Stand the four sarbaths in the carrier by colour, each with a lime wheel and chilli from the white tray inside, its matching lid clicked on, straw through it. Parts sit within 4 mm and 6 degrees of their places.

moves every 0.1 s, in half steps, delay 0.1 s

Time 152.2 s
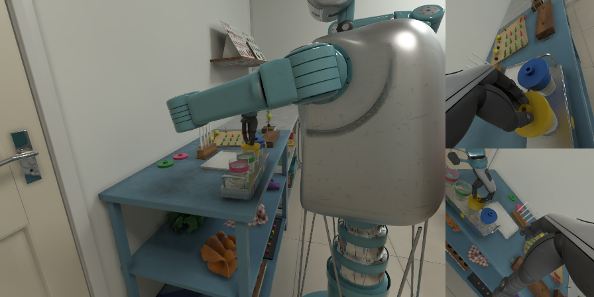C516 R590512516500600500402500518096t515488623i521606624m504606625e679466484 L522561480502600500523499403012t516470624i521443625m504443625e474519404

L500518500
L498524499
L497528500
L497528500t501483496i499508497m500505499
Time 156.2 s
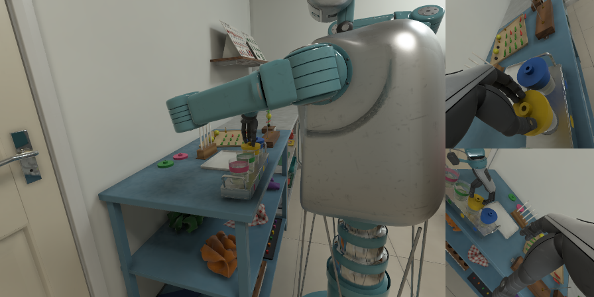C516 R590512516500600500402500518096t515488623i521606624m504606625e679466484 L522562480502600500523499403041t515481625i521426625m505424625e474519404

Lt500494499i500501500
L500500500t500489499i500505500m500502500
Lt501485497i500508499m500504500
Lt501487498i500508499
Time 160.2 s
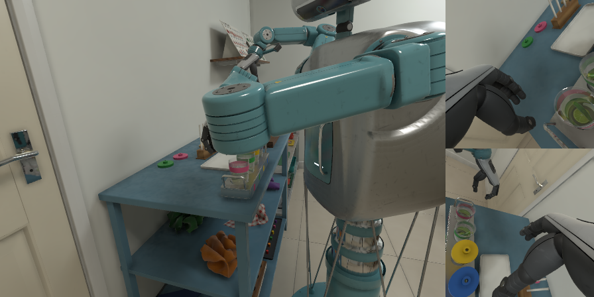C516 R522512500500600500413500451096t515488623i521606624m504606625e611466531 L492553429502600501579499439035t515478624i521429625m505428626e502514341

hold
Re494522515
Re488544531
Re483552535
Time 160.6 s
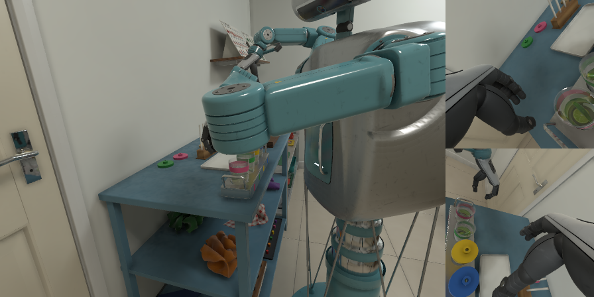C516 R522512500500600500413500451096t515488623i521606624m504606625e610471534 L492553429502600501579499439035t515478624i521429625m505428626e502514341

R497502500t500502501i500498501m500497500e477550533 L500498497
R479514502500502500500t500508501i500492501m500492500e466540532 L496492478
R457530509500506500500t500511501i500489501m500488500e453518526 L493482454
R435548513500508500500t500512501i500487500m500488500 L492472431500498500500t500499500
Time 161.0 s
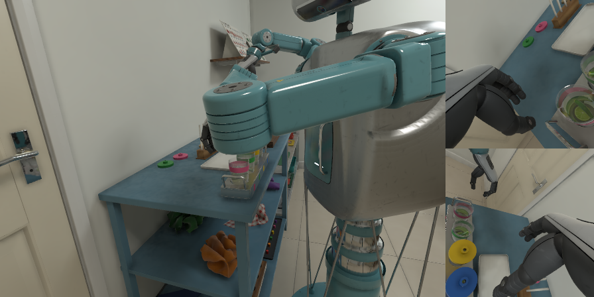C516 R519514500500600500412500452093t515493624i521600626m504601625e606478540 L491551426502600501579499439035t515478624i521429625m505428626e502514339

R419558514500512500500t500512500i500489500m500488500 L495464413500496500500
R411564516500514500500t500512500i500488500m500488500 L496460404
R407564518502514501500t500511500i500488500m500488500 L500460402500498500500
R407564518502514501500t500512500i500488500m500488500 L507460402498496499500
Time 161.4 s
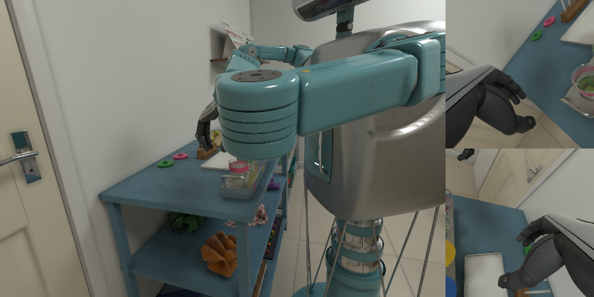C516 R502526504501600500408501460064t515507624i521585626m504586625e590482545 L490543407501600502581500441034t515478624i521429625m505428626e507511322

R408564516502516501500t500511500i500489500m500488500 L511460403498496499500
R409564519500516503500t500510500i500495500m500495500 L513460404498496499500
R407564521500518503500t500502500i500496500m500495500 L519460403e572472418
R407564518502518501500t500503500 L525460405499496502500e580472420
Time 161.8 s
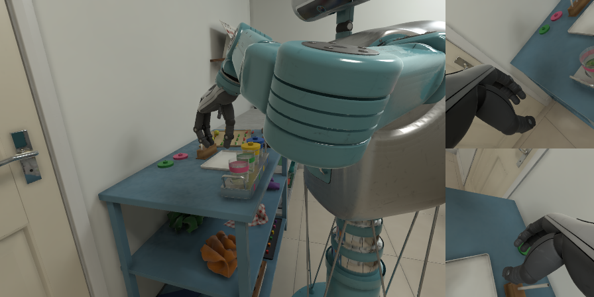C516 R482540508500600499404500471040t515519625i521574625m504575625e570504549 L493535386501600501582499443034t515478624i521429625m505428626e519506303

R408564516502516501500t500501500i500497500 L527460405e590478426
R408564516502516501500t500507499i500495499m500497499 L531462407498496499500e596478435
R409564519502516501500t500501500i500499500m500499500 L535462408498496499500e602482444
R409564519502516501500i500501500m500501500 L538462410e610486450
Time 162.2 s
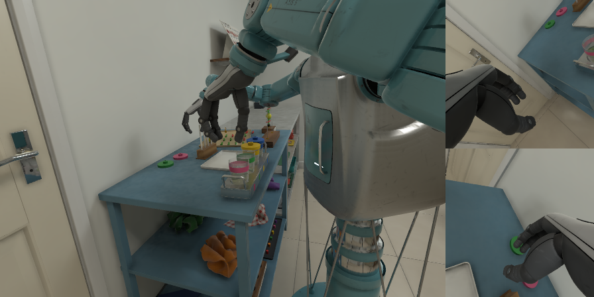C516 R462554511501600499401501483033t515523624i521570625m504571625e553524541 L499526366500600501584500445034t515478624i521429625m505428626e539501287

R407564518502516501500m500501500 L543464410500496500500
R407564518503516502500m500501500 L546464413
R409564519503516502500i500501500 L548464414498496499500
R409562519502514501500 L548466417
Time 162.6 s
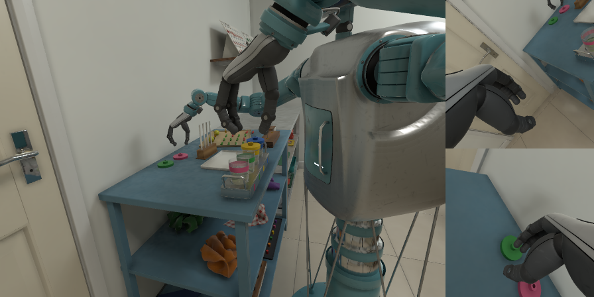C516 R443568515501600499400501495036t515521625i521572625m504572625e538532530 L509518347500600501585501447034t515478624i521429625m505428626e564498278

R413558520500512503500 L548468421
R431546515502508504500 L541476438500498500500
R450532512503506502500 L530484457
R473516508 L515492479
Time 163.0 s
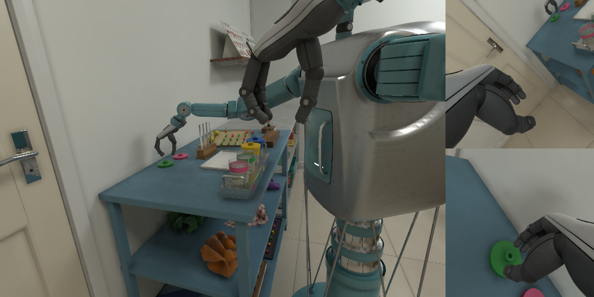C516 R427580518501600499400501502036t515521625i521572625m504572625e523533516 L518512332499600500586501449034t515478624i521429625m505428626e587498278

hold
hold
hold
hold
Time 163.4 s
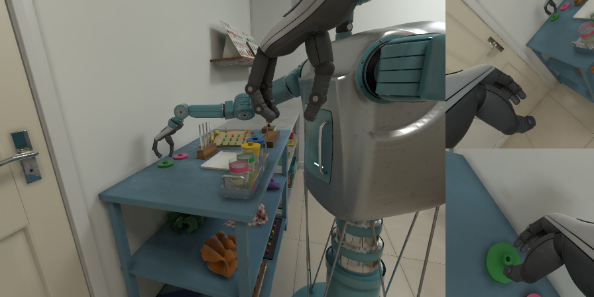C516 R425581519500600500400500503036t515521625i521572625m504572625e520531513 L519512330500600500586500449034t515478624i521429625m505428626e590498279

hold
R498500499 L501500498
L500500497
L500500497
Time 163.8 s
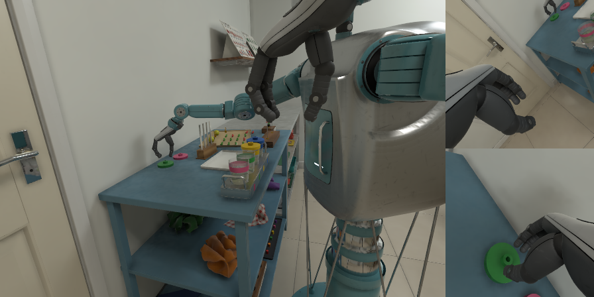C516 R424581519500600500400500503036t515521625i521572625m504572625e520531512 L519512330500600500586500449034t515478624i521429625m505428626e590498279

hold
hold
R500520500
R499538502498500499500
